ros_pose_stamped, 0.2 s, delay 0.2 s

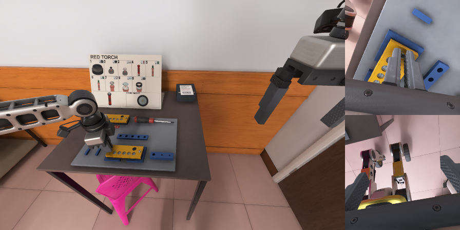R 300 -206 314, 0 0 -100, 0 -100 0, 110. L 386 268 54, 0 0 -100, 96 29 0, 7. Base. Camera 124 5 461, 75 5 -66, 6 -100 0
right_pose: {position: {x: 0.3004, y: -0.2055, z: 0.3135}, orientation: {x: -1.000, y: 0.000, z: 0.000, w: 0.000}}
right_gripper: {position: 0.1100}
left_pose: {position: {x: 0.3856, y: 0.2681, z: 0.0540}, orientation: {x: 0.596, y: 0.803, z: -0.001, w: 0.000}}
left_gripper: {position: 0.0073}
base: {forward: 0.0000, left: 0.0000, turn_left: 0.000}

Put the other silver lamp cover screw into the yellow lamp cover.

right_pose: {position: {x: 0.3006, y: -0.2054, z: 0.3135}, orientation: {x: -1.000, y: 0.000, z: 0.000, w: 0.000}}
left_pose: {position: {x: 0.3856, y: 0.2681, z: 0.0530}, orientation: {x: 0.777, y: 0.629, z: -0.001, w: 0.000}}
left_gripper: {position: 0.0000}
base: {forward: -0.0002, left: 0.0000, turn_left: 0.000}
